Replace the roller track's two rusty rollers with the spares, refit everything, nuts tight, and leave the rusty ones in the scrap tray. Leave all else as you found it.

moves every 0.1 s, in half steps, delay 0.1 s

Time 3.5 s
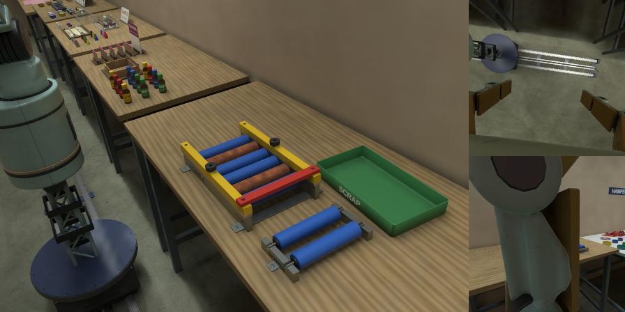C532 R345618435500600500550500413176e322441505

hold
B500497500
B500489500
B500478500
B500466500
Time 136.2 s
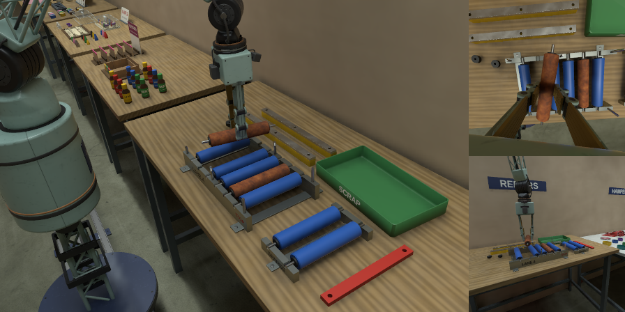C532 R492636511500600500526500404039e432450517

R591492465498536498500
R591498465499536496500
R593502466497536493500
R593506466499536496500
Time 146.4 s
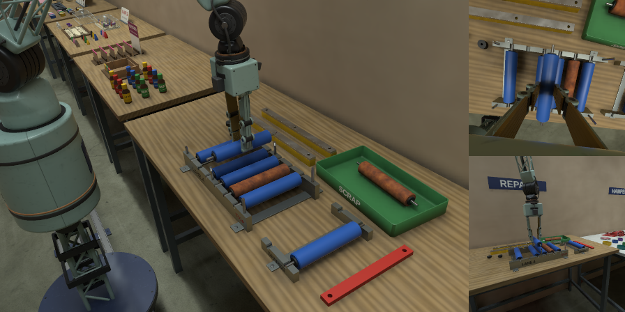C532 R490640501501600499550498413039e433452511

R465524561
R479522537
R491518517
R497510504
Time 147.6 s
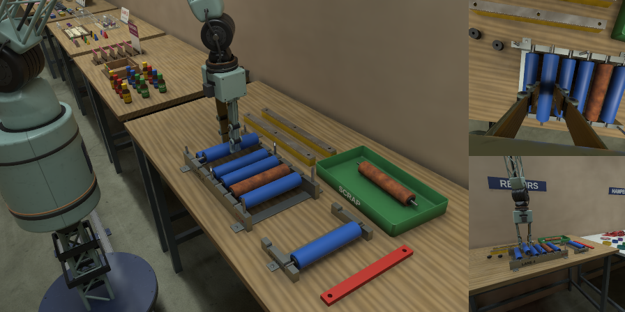C532 R482652515499600500550500413039e440457519

R500530500
R498514500
hold
hold
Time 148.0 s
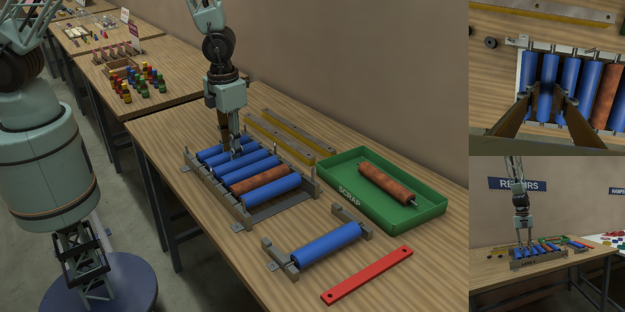C532 R482659515500600500550500413039e445462518

R502500500500502500510
R502500500500502500505
hold
hold
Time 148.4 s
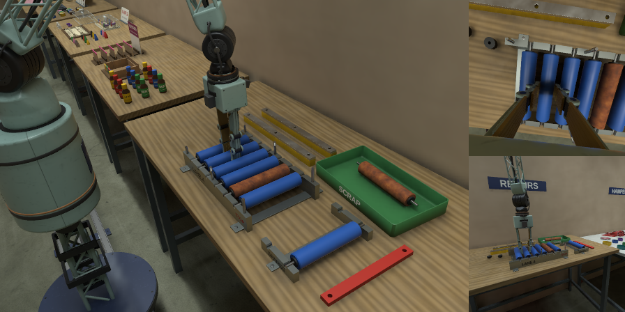C532 R482658515500600500550500413047e445462518

hold
hold
R500500500
hold
R500498500
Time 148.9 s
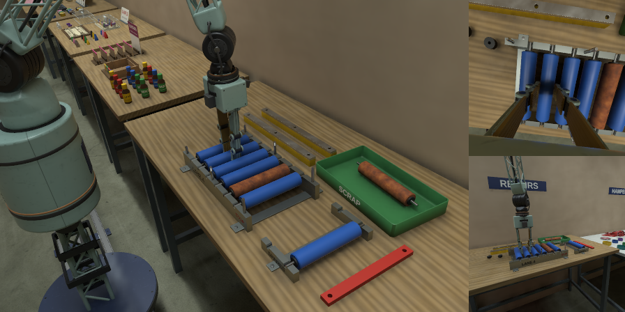C532 R482658515500600500549500413043e445462518

hold
hold
hold
R500472500
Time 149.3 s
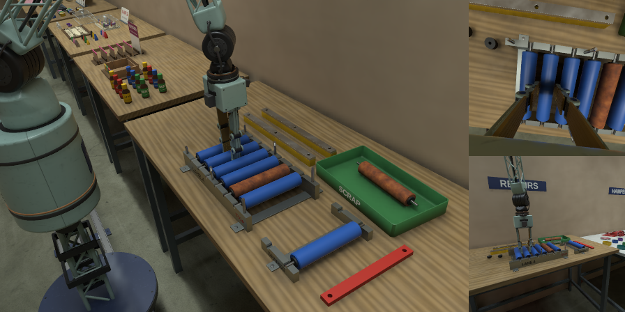C532 R482658515500600500549500413044e445462518

R503446494
R510446475
R529468450
R544484424
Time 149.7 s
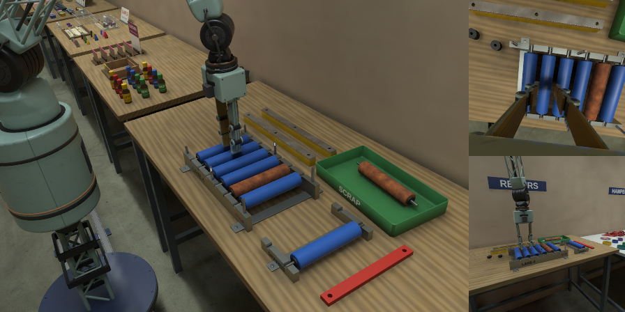C532 R484649512500600500550500413044e438456515

R550490411
R555498406
R553504408
R545506417
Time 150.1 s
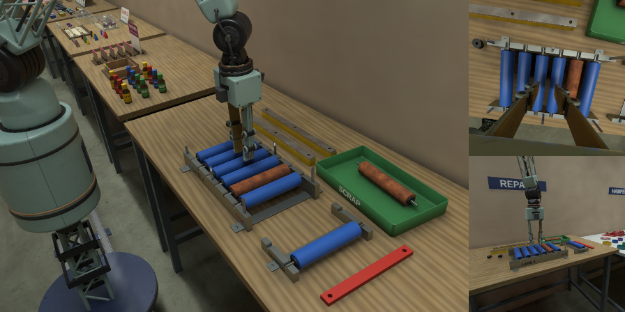C532 R495647493499600501549502413044e440460502

R538508432
R526512456
R514510476496498497500
R505506493
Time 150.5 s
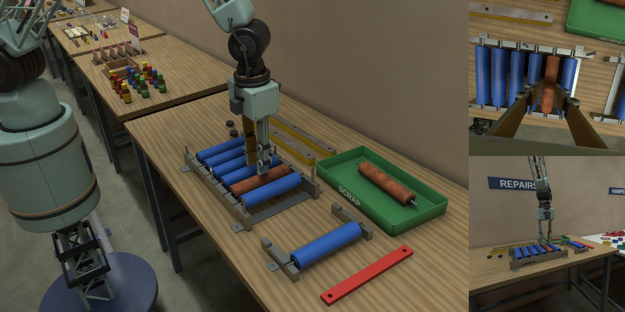C532 R502649480499600502550502413044e443464496

hold
hold
hold
hold
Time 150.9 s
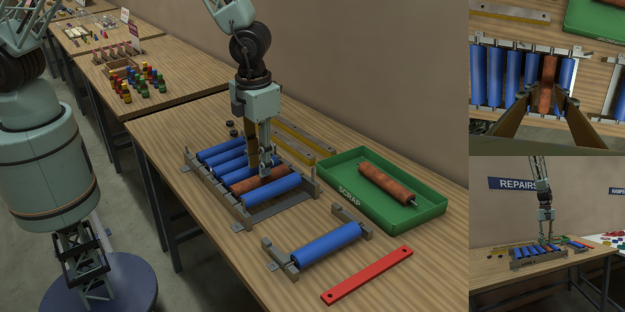C532 R503649479500600500550501414044e443464496

hold
hold
hold
hold
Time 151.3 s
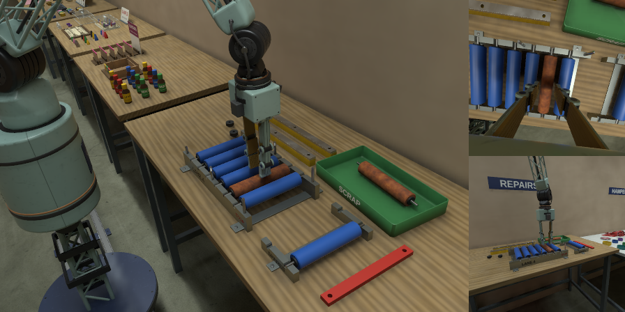C532 R503649479500600500550500414044e443464496

R498510500
R498520500
R500532500
R500538500
R500534500
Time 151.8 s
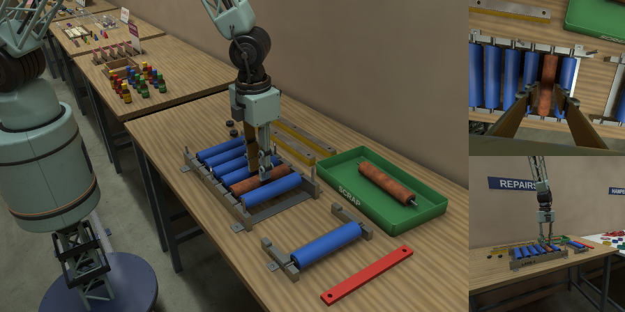C532 R502653479500600500550500414044e445467495

R500524500
R500510500
hold
hold
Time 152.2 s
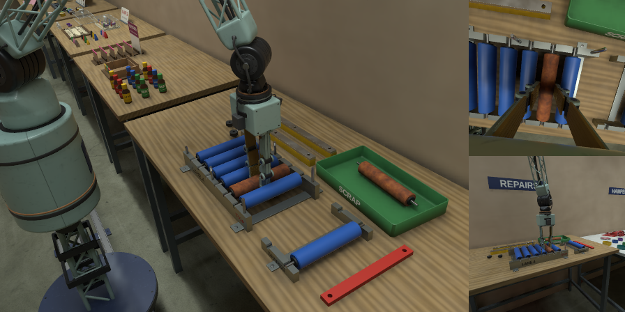C532 R502659479500600500550500414043e448470495

R500502500500500500460
R500502500500500500460
R500502500500500500460
R500502500500500500460
